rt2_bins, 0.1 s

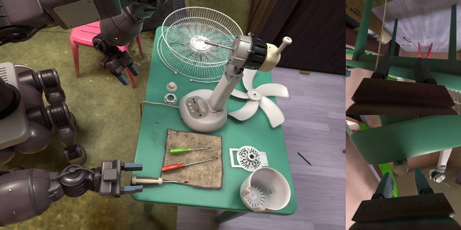R 618 413 789, 36 93 -6, -93 36 -1, 51. L 179 545 690, 61 35 -71, -49 87 0, 56. Camera 788 368 1447, -42 30 -86, 43 90 10

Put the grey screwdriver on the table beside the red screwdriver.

0 124 118 136 128 128 128 115 128 128 128 128 128 128 103
